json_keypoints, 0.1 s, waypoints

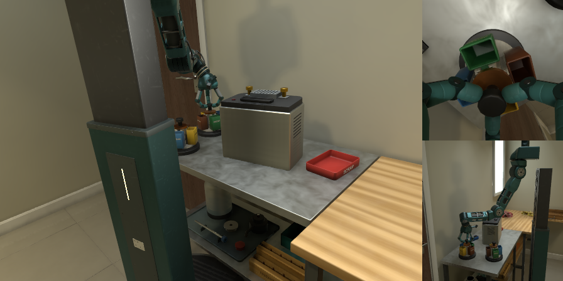R 473 128 123, 0 -1 -100, -13 99 -1, 26, tips 0 -22 135, 18 10 135, -19 11 135. Base. Camera -628 -611 470, 77 52 -36, 53 -84 -9
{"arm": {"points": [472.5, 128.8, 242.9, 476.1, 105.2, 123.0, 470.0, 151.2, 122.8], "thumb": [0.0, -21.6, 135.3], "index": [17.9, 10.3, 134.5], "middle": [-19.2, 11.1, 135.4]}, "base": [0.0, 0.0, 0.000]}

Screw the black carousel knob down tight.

{"arm": {"points": [473.6, 127.1, 243.8, 472.5, 103.1, 123.9, 474.7, 150.3, 123.8], "thumb": [0.0, -22.6, 135.2], "index": [18.4, 10.9, 135.0], "middle": [-20.2, 11.1, 135.4]}}
